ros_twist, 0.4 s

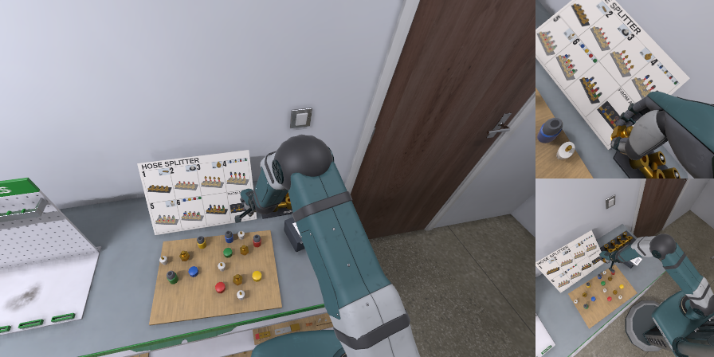R 617 235 125, 8 3 -100, 93 36 9, 21, tips 15 29 124, 24 62 125, 6 68 125. Base. Camera 20 172 928, 69 -1 -73, -2 -100 0

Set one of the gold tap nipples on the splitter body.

twist: {linear: {x: 0.203, y: -0.122, z: 0.019}, angular: {x: 0.00, y: 0.01, z: -0.28}}
gripper: {position: 0.006}
thumb: {thumb_x: 0.000, thumb_y: 0.000, thumb_z: 0.000}
index: {index_x: 0.000, index_y: 0.000, index_z: 0.000}
middle: {middle_x: 0.000, middle_y: 0.000, middle_z: 0.000}
cmd_vel: {linear: {x: 0.000, y: 0.000}, angular: {z: 0.000}}
